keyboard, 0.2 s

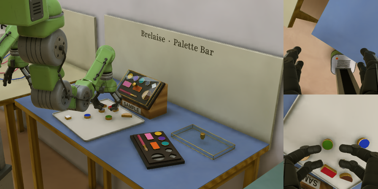R -151 725 1564, 1 100 -1, -99 1 14, 34, tips 18 -25 130, 18 24 130, -18 25 130, -18 -25 131. L -580 665 1716, 0 100 0, 96 0 -27, 126, tips 18 74 147, 18 -74 147, -18 -74 147, -18 74 147. Base. Camera 772, 0 38 92, 100 -1 0

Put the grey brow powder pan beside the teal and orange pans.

R> a21 f6 w28 e3 x1
